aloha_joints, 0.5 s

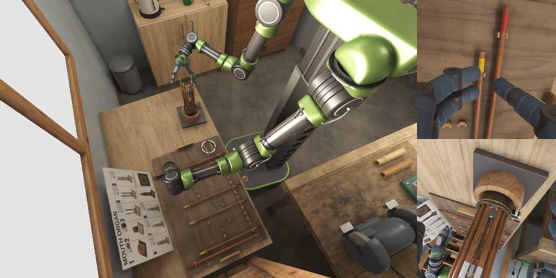R joints 49 6 95 72 -93 137, 464 -377 937, 18 66 -73, -90 -18 -39, 126, tips 0 -75 146, 12 74 147, -12 74 147. L joints 3 28 62 50 -88 92, 648 142 857, 2 -17 -98, 11 -98 18, 13, tips 0 15 145, 12 -14 146, -12 -14 147. Torso joints 670. Base. Camera 559 502 1911, -12 -43 -90, -96 28 0
[0.055, 0.494, 1.084, 0.875, -1.528, 1.607, 0.10, 0.000, 0.015, 0.145, 0.012, -0.014, 0.146, -0.012, -0.014, 0.147, 0.849, 0.106, 1.666, 1.257, -1.624, 2.393, 1.00, 0.000, -0.075, 0.146, 0.012, 0.074, 0.147, -0.012, 0.074, 0.147, 0.670, 0.000, 0.000, 0.000]

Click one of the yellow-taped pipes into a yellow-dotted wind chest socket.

[0.056, 0.495, 1.083, 0.876, -1.528, 1.606, 0.10, 0.000, 0.015, 0.146, 0.012, -0.014, 0.147, -0.012, -0.014, 0.147, 0.849, 0.122, 1.763, 1.266, -1.659, 2.501, 1.00, 0.000, -0.075, 0.146, 0.012, 0.074, 0.147, -0.012, 0.074, 0.147, 0.630, 0.000, 0.000, 0.000]
